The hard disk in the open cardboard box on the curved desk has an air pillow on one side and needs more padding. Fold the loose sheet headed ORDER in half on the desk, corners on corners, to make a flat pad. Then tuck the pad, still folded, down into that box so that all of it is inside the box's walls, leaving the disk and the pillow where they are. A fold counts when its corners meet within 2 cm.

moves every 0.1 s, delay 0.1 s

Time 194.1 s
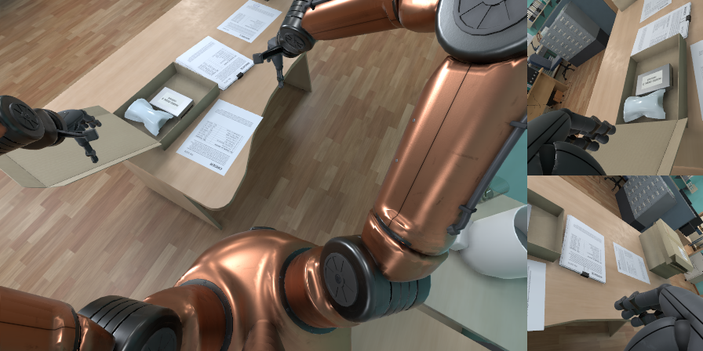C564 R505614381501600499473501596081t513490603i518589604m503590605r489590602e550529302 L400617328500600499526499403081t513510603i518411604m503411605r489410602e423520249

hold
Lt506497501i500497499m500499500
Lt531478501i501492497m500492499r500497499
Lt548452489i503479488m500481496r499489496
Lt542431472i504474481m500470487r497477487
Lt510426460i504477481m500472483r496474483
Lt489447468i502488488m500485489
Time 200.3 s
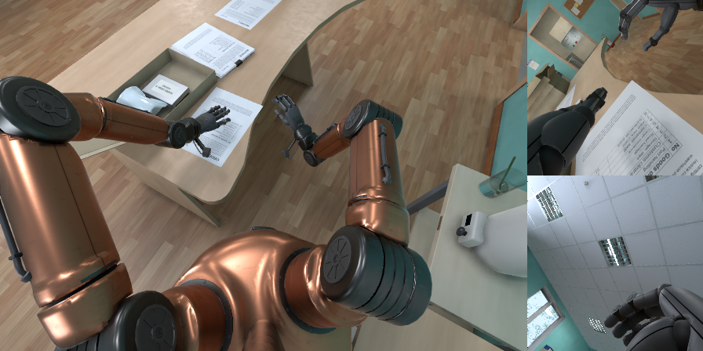C564 R508665396441524577485403519034t513516605i518562605m503562605r490563602e556609333 L456667370510598518454521413024t547413562i523379581m503373588r485378582e416566301

R500518500e500519500 L500518500e500519500
R500518500e500518500 L500517500e500518500
R500518500e500518500 L500517500e500518499
R500517499e501518500 L500518499e500519499
R500513499e502514501 L500514499e500516498
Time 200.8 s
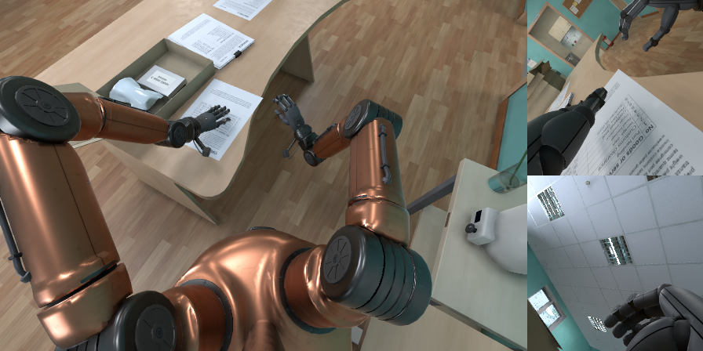C564 R508665396441524577485403519034t513516605i518562605m503562605r490563602e556608333 L456667370510598518454521413025t547413562i523379581m503372588r485378582e416565300

R500507500 L500507500e500508498
Le500502499
hold
hold
hold
R501500499 L499501500
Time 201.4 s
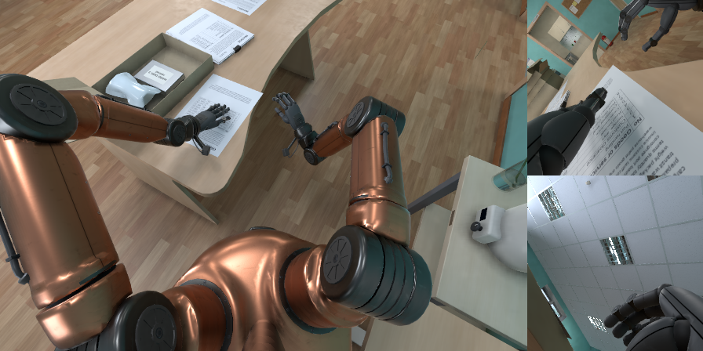C564 R508663396441524577485403519034t513516605i518562605m503562605r490563602e557607333 L456665370510598518454521413025t547413562i523379581m503372587r485378582e416565300

R502500498503501503500 L497504501
R503501497505501505500 L495509502
R502501497504500503500 L496511502
L498510501
L500509500
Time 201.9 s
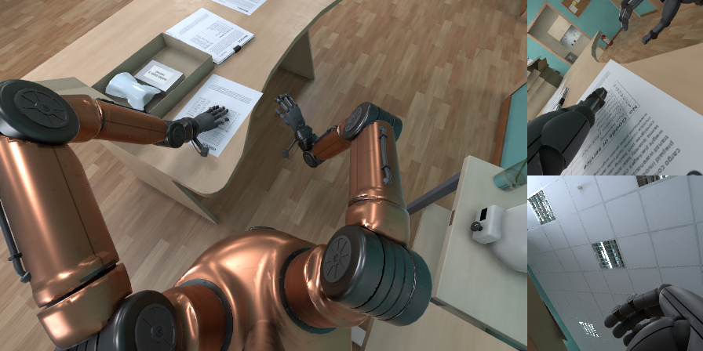C564 R508663395441518578490402514034t513516605i518562605m503562605r490563602e557611332 L455669371510598518454521413025t547413562i523379581m503372587r485378582e415568300

L500510499m500498498
hold
L501505499m501501501
L507504500498502501500m501503502
L514504500498505501500m501504504r500502503
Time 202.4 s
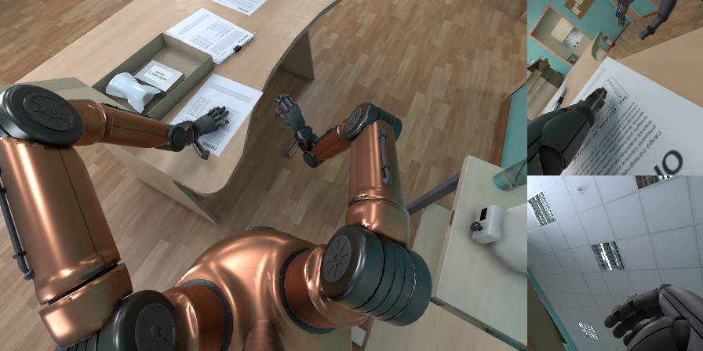C564 R508663395441517578489402514034t513516605i518562605m503562605r490563602e557611333 L455671371510597520455523414028t547413562i523378579m503367581r485377580e415570302

L517504500498506501500i500502502m501506506
L516503500498506501500m501506507r501503504
L512503499i501503502m501506507r501502502
Li501503502m501506508
Lm501507508r502502502
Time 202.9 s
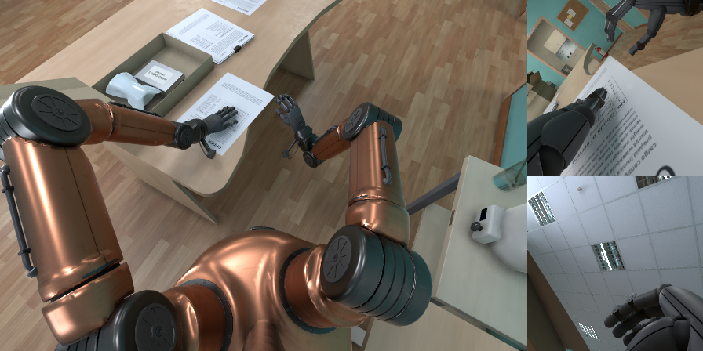C564 R508663395441518578489402514034t513516605i518562605m503562605r490563602e557611333 L462671372512597520448523418026t547413562i522379580m503369582r484377581e416572303

Li501503503m501507508r502503503
R499500502t500506500i500496500m500496500r500495500 Li501504504m501508508r501503503
R492500509500501500500 Lm501508509r501503503
R485499517500502500500i500496500m500496500r500495500 Li501503504
R482498521500502500500t500505500i500496500m500496500r500495500
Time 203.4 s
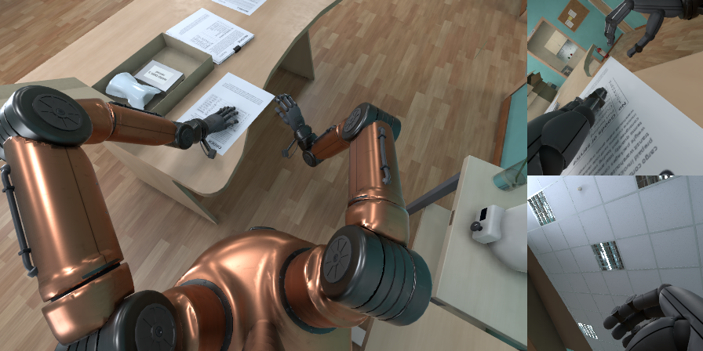C564 R507663397441517579490402514027t513520605i518560605m503560605r490559602e555612333 L462671372512597520448524418025t547413562i522381581m503370584r485379582e416572303

R484498520500502500500t500504500i500496500m500496500r500495500 Lm502508509
R490499512t500504500i500496500m500496500r500494500 Li500501502
R497499504t499505500i500496500m500496500r500494500
Ri500496500m500496500r500494500 Lr500501502
Rt500505500i500496500m500496500r500494500 Lm502509509
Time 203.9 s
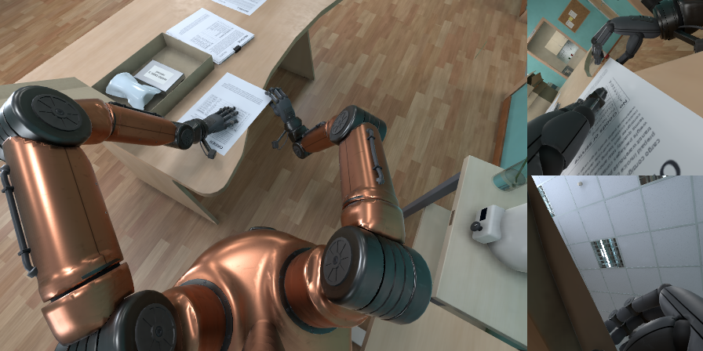C564 R501662405443517580490402514015t513526605i518554605m503554605r490551602e550614334 L462671372512597521448524418025t547413562i523380582m503370584r486379582e416572303

Rt500505500i500496500m500496500r500494500 Lr500501501
Rt500505500i500496500m500495500r500494500
Rt500505500i500496500m500495500 Li500501501m502510509
Rt500505500i500495500m500495500r500494499 L500504498m502510510
Rt500506500i500495500m500495500 L499492498497502502500r499501501
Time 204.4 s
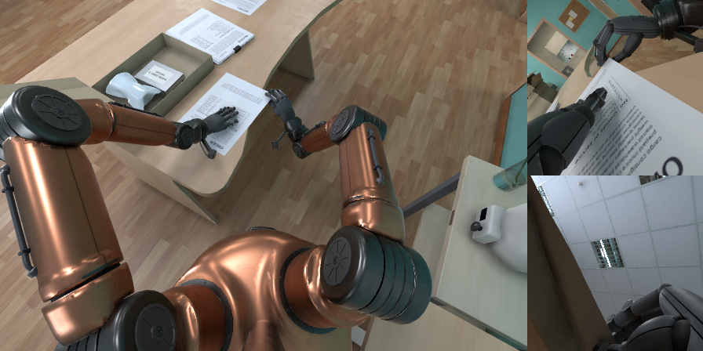C564 R501662405443517580490402514002t513533605i518548605m503547605r489543603e550614334 L462671372512597521448524418025t547413562i523380582m503370585r486379582e416572303

R499499499t500506500i500495500m500495500 L495481495497504502500r499500500
Rt500506499i500494499m500495500r500499500 L482481486i500499499
Ri500492498m500494500 L470487477m499496496r500499499
Rt500510497i499495498m500498498 L464494471m499493493r500499499
R500500500t500514495i499492497m500497497 L462498470m499493493
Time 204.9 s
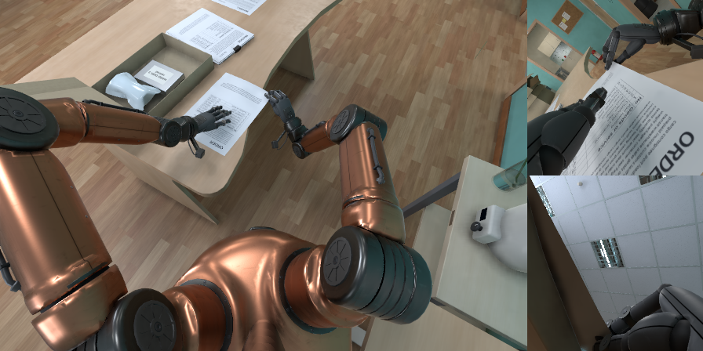C564 R500662404443517580490402514000t513535606i518544606m503542607r489538602e550614334 L455664366511598518445521419021t547413562i523380582m505379593r485379583e408567296

Rt501518494i498490496m501496497 L464499470m499496496
L468499474m499498498
L481499484
Ri500489496
hold
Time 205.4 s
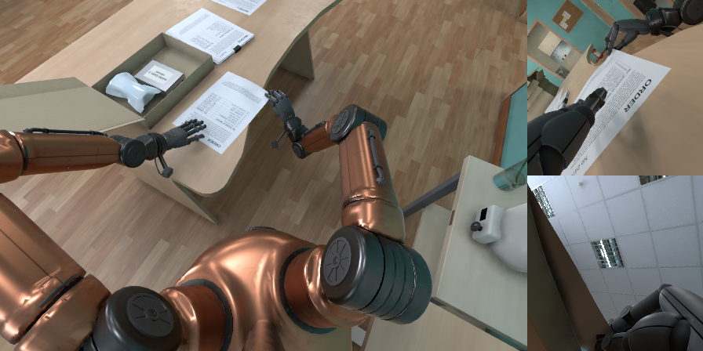C564 R501662405443517580490402514000t513537605i517545606m504542606r489538602e550614334 L438663353511598518445521419025t547413562i523380582m504372586r485379582e392567280

hold
hold
hold
L500500500
R500499500501500499500 L498500499
R500496500506500496500 L492501495
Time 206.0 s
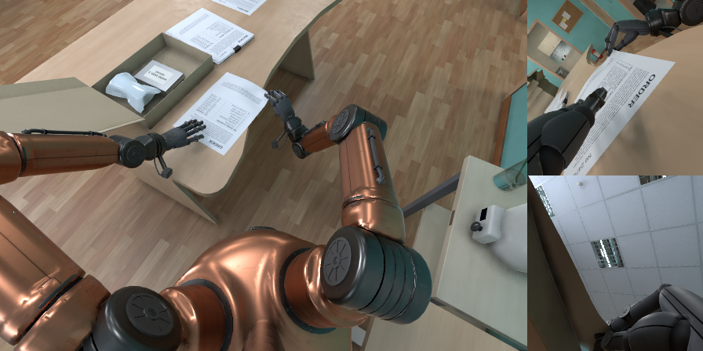C564 R500662405443517580490402514000t514537605i519545606m504542606r489538602e550614333 L438663352512598518445521419025t547413562i523380582m503372586r485379582e391567280

R499493499513500492500 L488502492
R498489498520500487500 L491501495
R497486498525500483500
R497485497527501482500
R496484495528500482500
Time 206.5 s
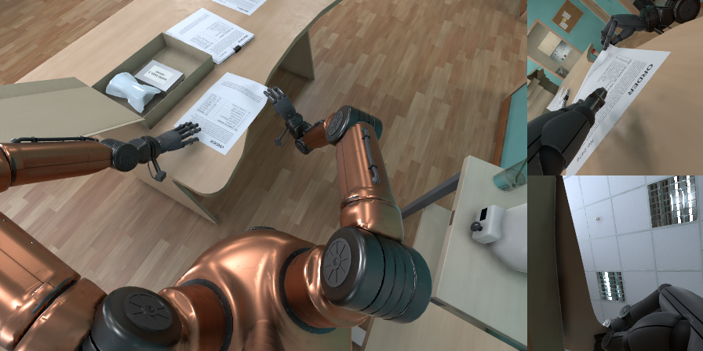C564 R500657404445505583471405486000t513537605i519544606m504542606r489538602e548614334 L434664350512598518445521419025t547413562i523380582m503372586r485379582e388569276

R495482493528500482500 L500500499
R494480492528500482500
R493479491528499482500e499482504 L500504500
R492479491527499483500e506479502 L500508500
R493482492523500485500e507478502 L500510500
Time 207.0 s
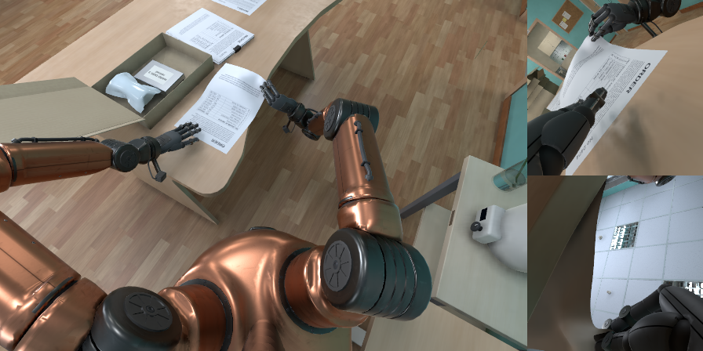C564 R497646400442480579444440443000t512537605i519543606m504542606r489538602e545608335 L434665350512598518445521419025t547413562i523380582m503372586r485379582e388570276

R496486493518500489500 L500511500
R497492496509499494500 L500513500
L500514500
L501509499
R500500500500500500500
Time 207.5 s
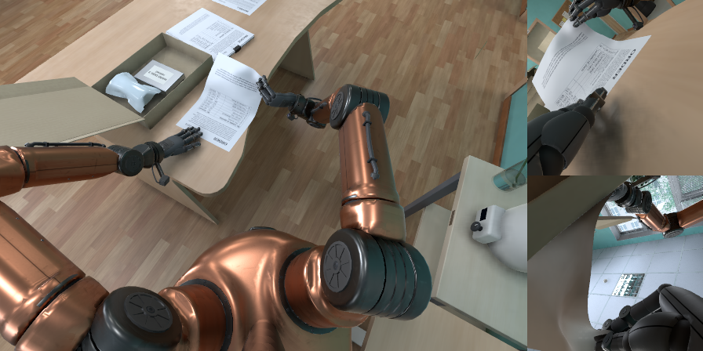C564 R494640397437470572437467430000t512537605i519543606m504542606r489538602e546601336 L434671351512598518445522419027t547413562i523379580m503369583r485378581e388574279

L500504499i500502502m501504505
Lm501505506r501502502
Li500503503r501502503
Lm501506507
R499498498503499498500 Lm501507508r501503503
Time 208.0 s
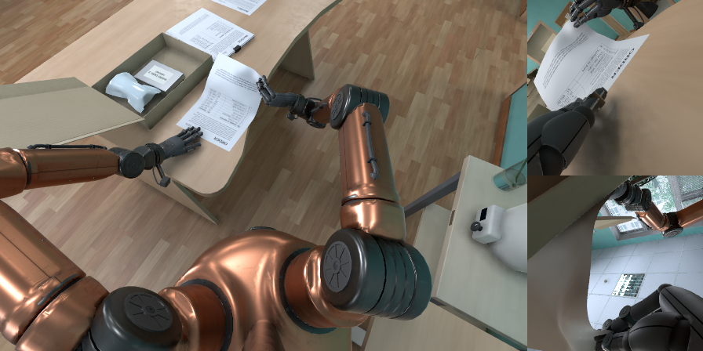C564 R494640397437470572437467430000t512537605i519543606m504542606r489538602e546601336 L434671351513597520445523420027t547413562i523378580m503368582r485377580e387575279

R496494494508497495500 Li500503503
R493490489514495491500e498484501 Li500503504m501507508r501503503
R489487483520494487500e501475500 Lm501508509e502500503
R487488479524495485500
R485490477526496484500 Lm501509509
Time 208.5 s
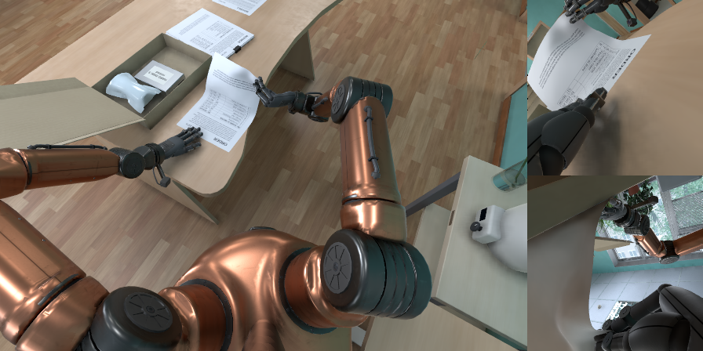C564 R491636392429465561438490422000t512537605i519543606m504542606r489538602e546594337 L434671351513597520445524420026t547413562i523379581m503369583r485378581e387575279

R486493479523496485500 Lm501509509
R489496482519497487500 Lm501509510
R493498488513498491500 Lm501509510
R496499495 Lm501510510
R499500499501499499500 Lm501510510
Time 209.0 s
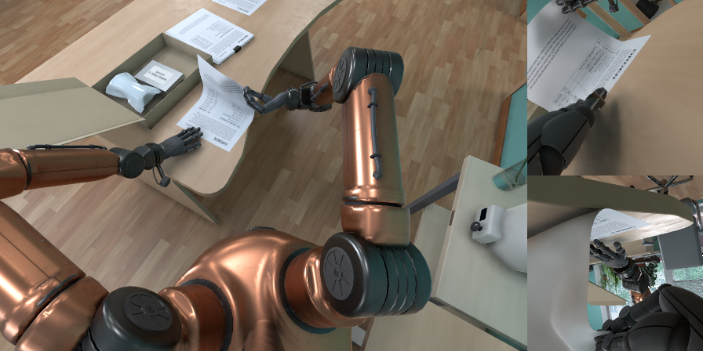C564 R485633381417464542446535423000t512537605i519543606m504542606r489538602e541577335 L434671351513597520445524420026t547413562i523379581m503370584r485379582e387575279

Lm501510511
Lm501511511
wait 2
Lm501511511
Lm501512511r500501501
hold
R499500499501500499500 Li499502502m502512512r500500501
R496501494507499495500
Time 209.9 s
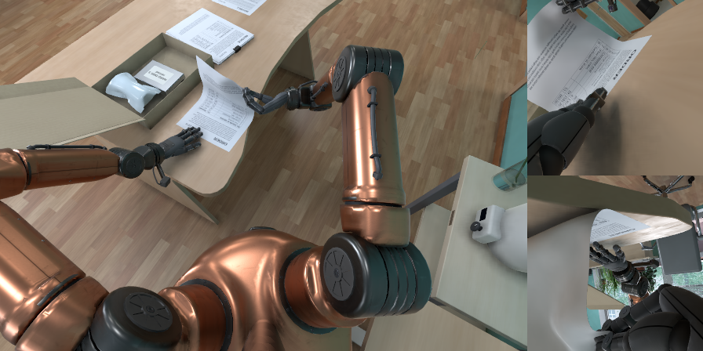C564 R484633381416465541447536423000t512537605i519543606m504542606r489538602e541577335 L434671351513597521445524420025t547413562i523380582m503370584r485379583e387575279

R492502488513498491500 Li499502501
R488504482518497486500 Lm502513512
R486506478521497482500 Lm502513513
R486507478522496480500 Lr501500500
R487509479521495479500 Li500501501m502513513r500500499
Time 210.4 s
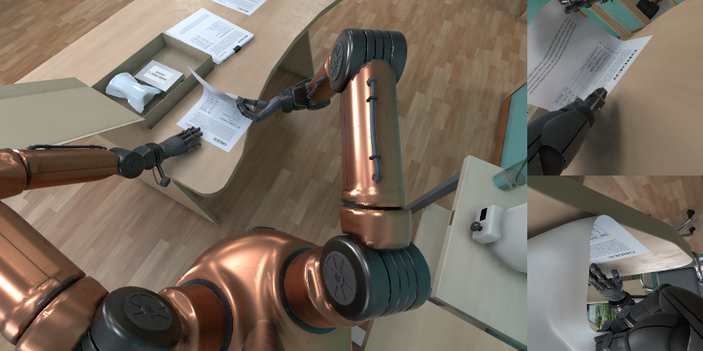C564 R479635373408473530460564434000t512537605i519543606m504543606r489538602e536566332 L434671351513597521445524420025t547413562i522381582m503370585r485379583e387575279

R488512481520496478500 Lm502514513r500500499
R490513483519496477500 Lr500500499
R491512486515497480500 Li500500501r500501499
R493509490511498485500 Lr500500499
R497505495506499492500 Li501500501m502514513r500500498
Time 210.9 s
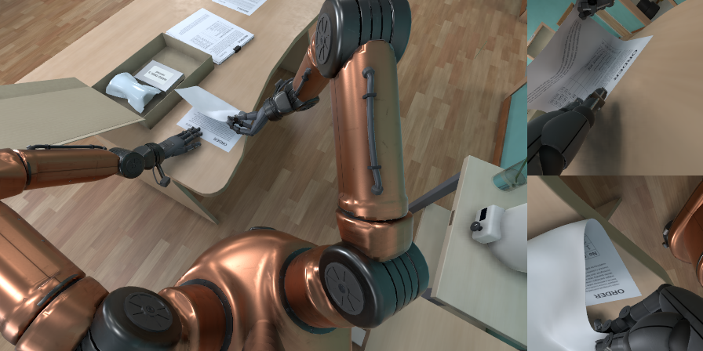C564 R473642363402503517496592461000t511537605i519542605m504543606r489538602e527550324 L434671351513597521446525420025t547413562i522381582m504371585r485379584e387575279

Lr500498495
Lr500500498
Lr500498495
Lm501515513r500499500
L499506498496501502500i501500500r500501502
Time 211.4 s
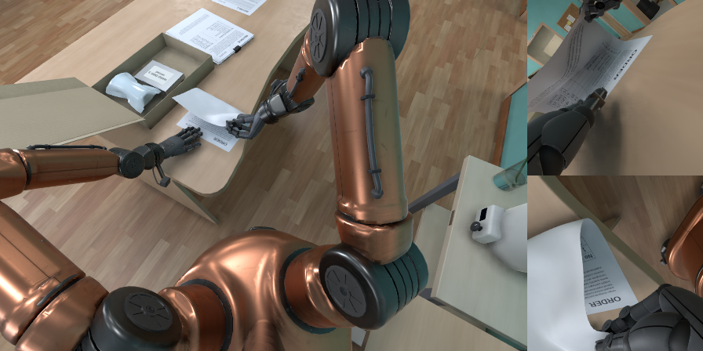C564 R473644361402509517503594467000t511537605i519542605m504543606r489538602e525548322 L434671351513597521446524420025t547413562i522380582m504371585r486379582e387575279

R499502499501500496500 Lr500502503
R498506497503500491500 L499506497r500501501
R497509496504500487500 Li500500499
R496511495505501484500
R495511494505501483500
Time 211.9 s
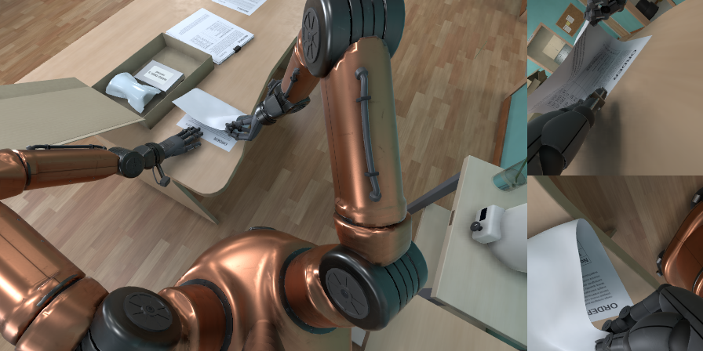C564 R472646360403517517511594469000t511537605i519542605m504543606r489538602e521546320 L434671351513597521445524420025t547413562i523380582m503371585r486379582e387575279

R496511494505501484500
R496513495505501484500 Lm502516514
R496514496505501483500
R496514496505500484500
R497515496504500486500 Lm502516515
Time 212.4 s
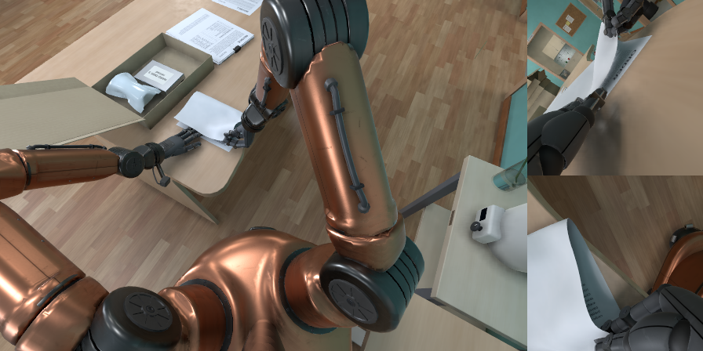C564 R470653358413544521539589478000t511536605i519542605m504543606r489538602e508544313 L434671351513597520445524420025t547413562i523380581m503371585r486379582e387575279

R498514497503501490500
R498513499
R499510500 L499502498
Re497506503 L499496498m503517515
Rt503519494 L495495492
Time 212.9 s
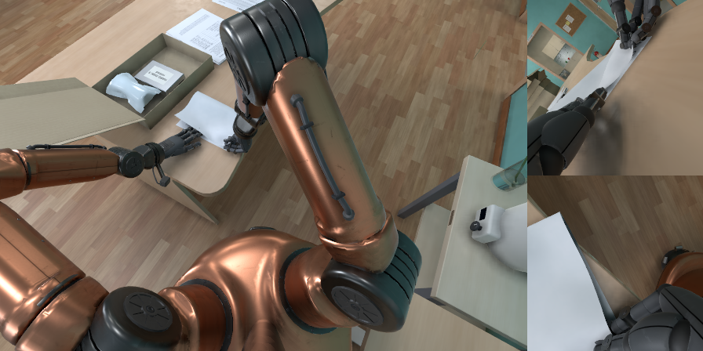C564 R470659357422557525555582483000t511534606i519541605m504540606r489539602e499546311 L434670351513597520445524420025t547413562i523380581m503371585r486379582e387575279

R498507500 L489498482m503513510
L485500475m501509507
L483499472m500506505
L485489476m499504503
L490474484m499502502
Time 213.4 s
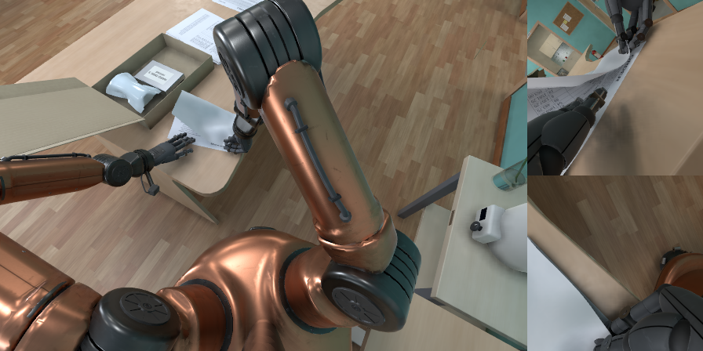C564 R470659356423558524556581482000t511534606i518541605m504538606r489538602e497546309 L429667342512598519445522420021t547413562i523380581m506380594r486379582e382572269

L497465494m499496496
L502464503m498492493
L506470510m499492493
L508479513m499493493
L506489511
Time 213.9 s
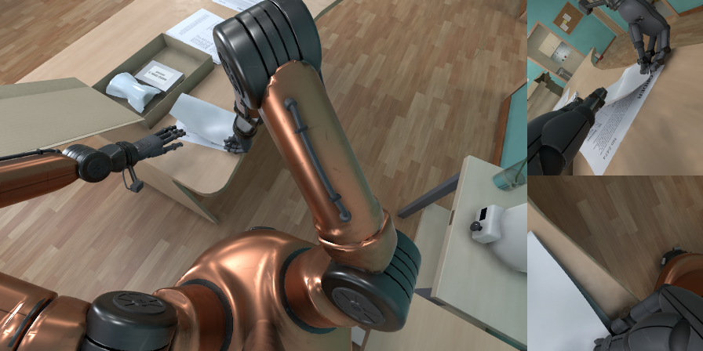C564 R470659357423558525556581482000t511534606i518541605m504538606r489538602e498546310 L427651339511598518445521419023t547413562i523380581m504375590r486379582e380565258

L502496506
hold
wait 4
L500501501
hold
L500501501
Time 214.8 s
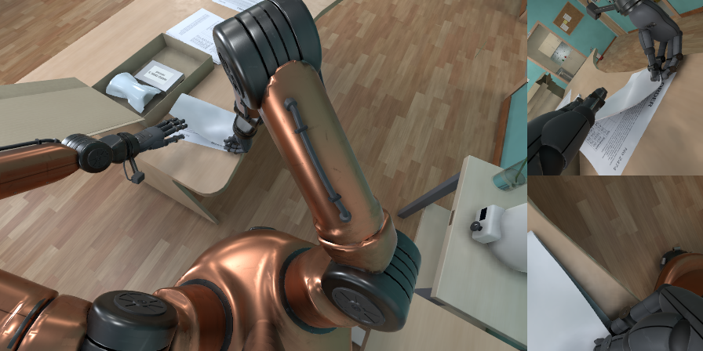C564 R470660356423558525556581482000t511534606i518541605m504538606r489538602e497546309 L429648342511598517444521419025t547413562i523380581m504371586r486379582e381564259

hold
hold
R498505501 L498504508
R498504501 L497509514
L494516514
L492521511
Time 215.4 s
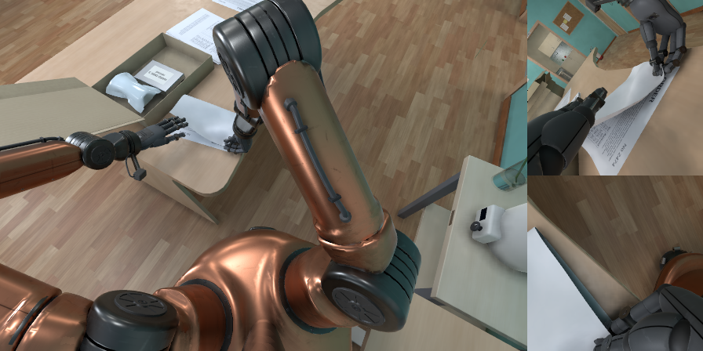C564 R470659356423558524556581482000t511534606i518541605m504539606r489538602e498546309 L428651345512598517444521420025t547413562i523380581m504371586r486379582e380568261

L491523508
L492523507
L494522505
L495521503
L496520503
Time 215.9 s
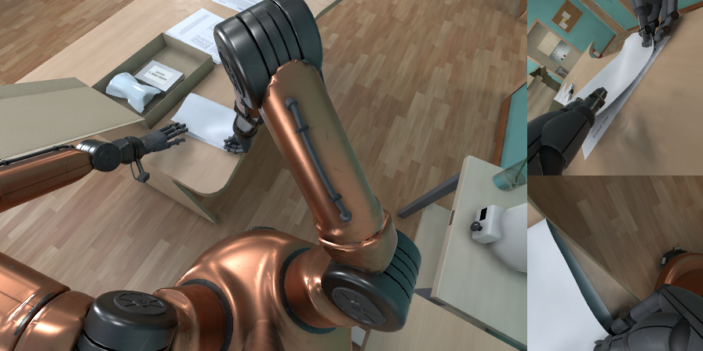C564 R470659356422558525555581482000t511534606i518541605m504539606r489538602e498546309 L424663349512598517444521419025t547413562i523380581m504371586r486379582e377581263

L497518502
L498511501
hold
hold
hold
hold
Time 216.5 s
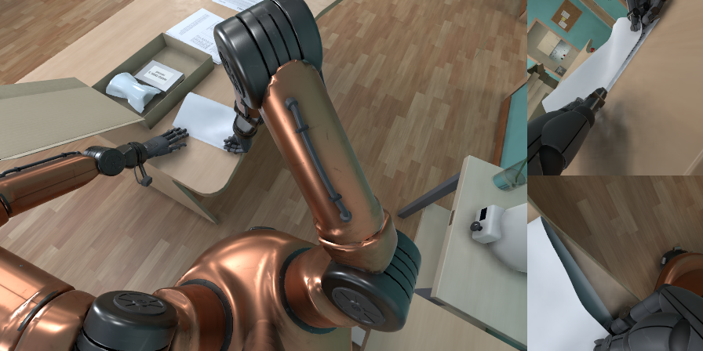C564 R470659356422558525555581482000t511534606i518541605m504539605r489538602e498546309 L423669349511598517444521420025t547413562i523380581m504371586r486379582e377587264

L500500501500499500500
L496500501500496500500
L491499502499493500500
L488499502499491500500
L488499502500490500500
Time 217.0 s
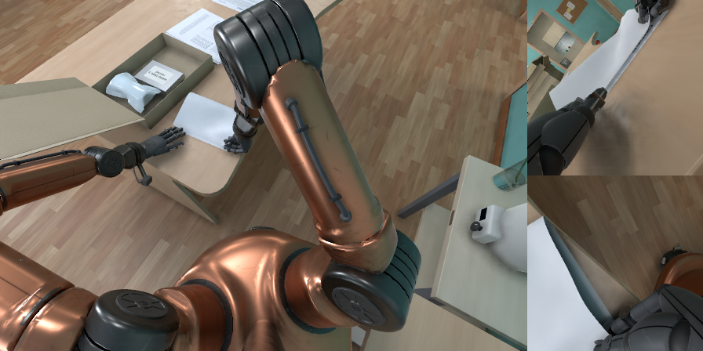C564 R470659356422558525555581482000t511534606i518541605m504539606r489538602e498546309 L421669350510598518451520415025t547413562i523380581m504371586r485379582e379581267

L488498502500491500500
L488498502500492500500
L492500502500495500500
L497500502
hold
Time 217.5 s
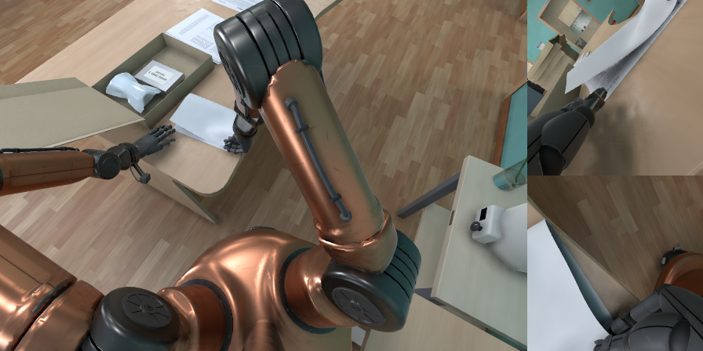C564 R470659356422558525555581482000t511534606i518541605m504539605r489538602e498546309 L415668351508598519462521410025t547413562i523380581m504371586r486379582e385570273

hold
L500485497
L501470495
R498504500 L510463495
L522465499500501500500
L532476508500504500500
